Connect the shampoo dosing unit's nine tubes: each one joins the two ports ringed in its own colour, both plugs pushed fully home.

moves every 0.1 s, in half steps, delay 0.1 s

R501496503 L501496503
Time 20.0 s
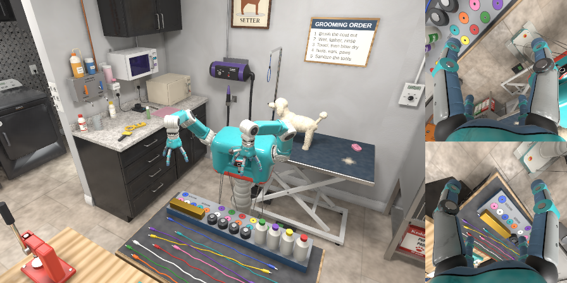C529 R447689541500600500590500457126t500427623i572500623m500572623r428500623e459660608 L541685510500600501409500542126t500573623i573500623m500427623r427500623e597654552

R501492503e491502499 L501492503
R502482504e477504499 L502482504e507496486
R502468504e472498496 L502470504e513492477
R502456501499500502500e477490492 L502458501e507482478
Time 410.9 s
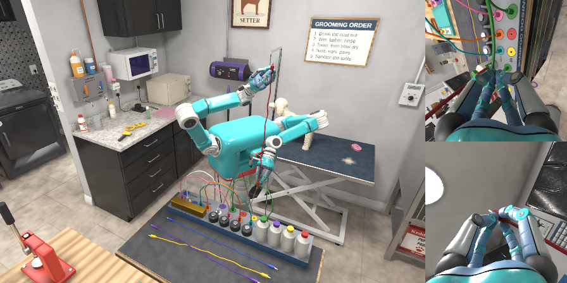C529 R558563508539426445588548498006t500496623i515500623m500515623r493500623e470617515 L558702502463577448472544585008t500514623i509500624m500492625r493500625e641643559

Ri488504494m496485492 Lm500482499r482500499
Ri488504494m496485492 Li506500499
Ri488504494m496485492
Ri488504494m496485492
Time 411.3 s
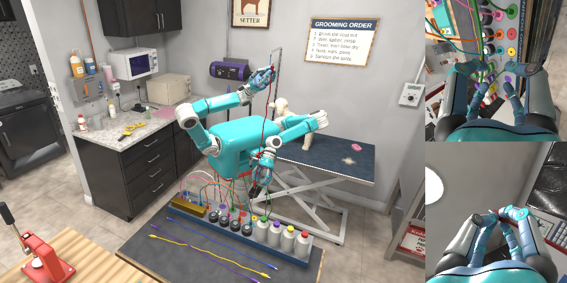C529 R558563508539426445588548498006t500496623i515500623m500515623r493500623e470617515 L558702502463577448472544585043t500528623i528500623m500472623r472500623e641643559

Ri488504494m496485492
Ri488504494m496485492
Ri488504494m496485492
Ri488504494m496485492
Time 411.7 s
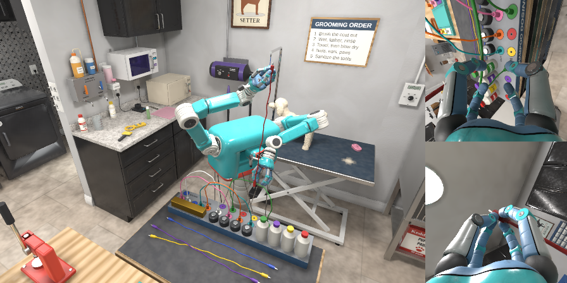C529 R558563508539426445588548498006t500496623i515500623m500515623r493500623e470617515 L558702502463577448472544585044t500528623i529500623m500472623r472500623e641643559

Ri488504494m496485492
Ri488504494m496485492 L505494511
Ri488504494m496485492 L512488522
Ri488504494m496485492 L516478527
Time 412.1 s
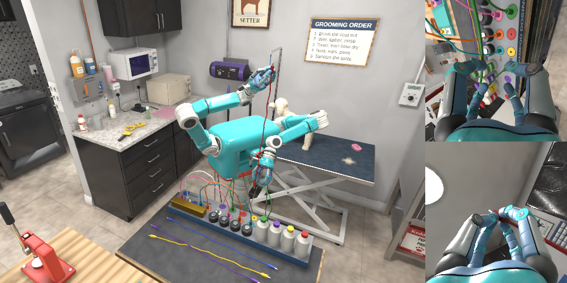C529 R558563508539426445588548498006t500496623i515500623m500515623r493500623e470617515 L559701503463577448472544585044t500528623i529500623m500472623r472500623e643642560

Ri488504494m496485492 L517468525
Ri488504494m496485492 L512460522
Ri488504494m496485492 L508458517
Ri488504494m496485492 L507456514
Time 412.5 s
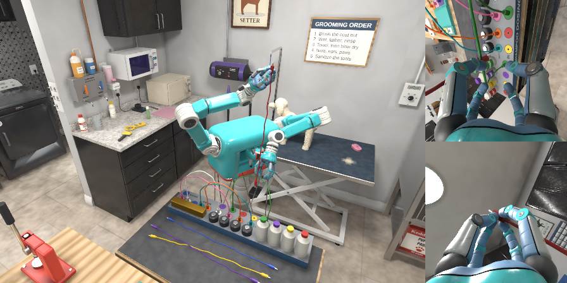C529 R558563508539426445588548498006t500496623i515500623m500515623r493500623e470617515 L562694508463577447472545585044t500529623i529500623m500472623r472500623e647638565

Ri488504494m496485492 L507454512
Ri488504494m496485492 L504460508
Ri488504494m496485492 L501468506
Ri488504494m496485492 L501480503
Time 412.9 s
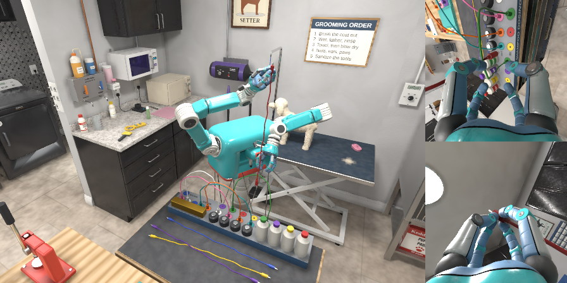C529 R558563508539426445588548498006t500496623i515500623m500515623r493500623e470617515 L563686510463577447472544585044t500529623i529500623m500472623r472500623e648635568

Ri488504494m496485492
Ri488504494m496485492
Ri488504494m496485492 L499498502
Ri488504494m496485492
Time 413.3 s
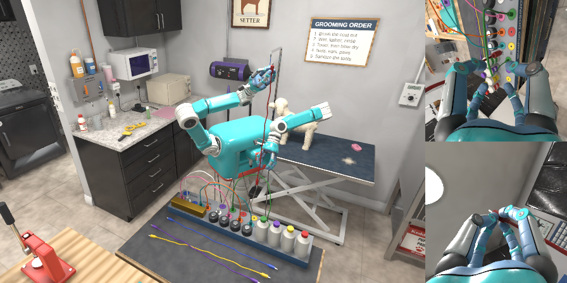C529 R558563508539426445588548498006t500496623i515500623m500515623r493500623e470617515 L564684510463577447472545585044t500529623i529500623m500472623r472500623e648635569

Ri488504494m496485492
Ri488504494m496485492
Ri488504494m496485492
Ri488504494m496485492
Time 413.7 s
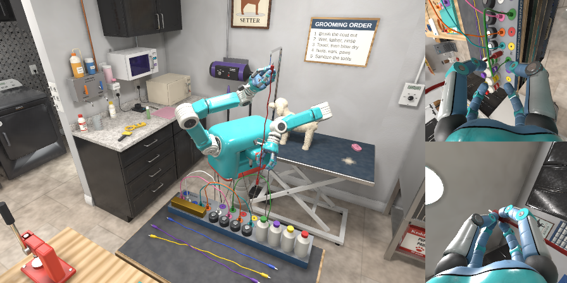C529 R558563508539426445588548498006t500496623i515500623m500515623r493500623e470617515 L564684510463577447472545585044t500528623i529500623m500472623r472500623e648635569

Ri488504494m496485492
Ri488504494m496485492
Ri488504494m496485492
Ri488504494m496485492
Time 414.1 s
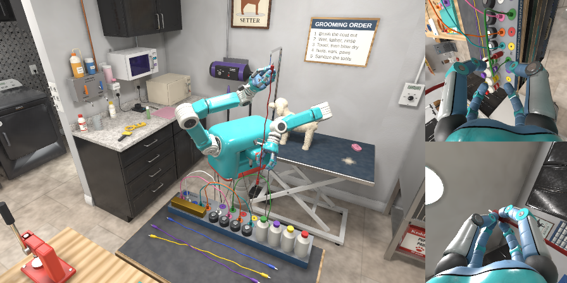C529 R558563508539426445588548498006t500496623i515500623m500515623r493500623e470617515 L564684510463577447472545585044t500528623i529500623m500472623r472500623e648635569

R493490493i488504494m496485492 L503490507
R487480480i488504494m496485492 L507478514501500498500e505486518
R483464472i488504494m496485492 L510464521
R481452471i488504494m496485492 L510456525501500498500
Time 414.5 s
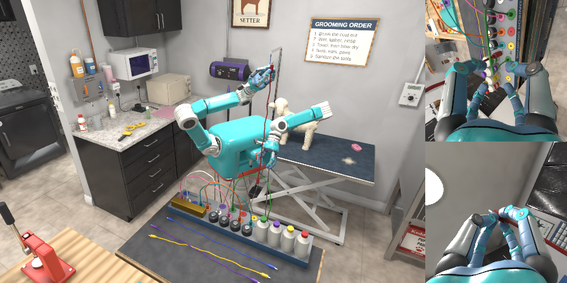C529 R556560505539426445588548498006t500496623i515500623m500515623r493500623e468618514 L565682512464577448472544585044t500529623i529500623m500472623r472500623e649632572

R485442476i488504494m496485492 L510450525
R489434483i488504494m496485492 L510446521501500498500
R494432494t500510494i487504493m496484491r515500491 L508446517504500498500
R499430504t500512493i484505491m496482490r517500489 L507444514
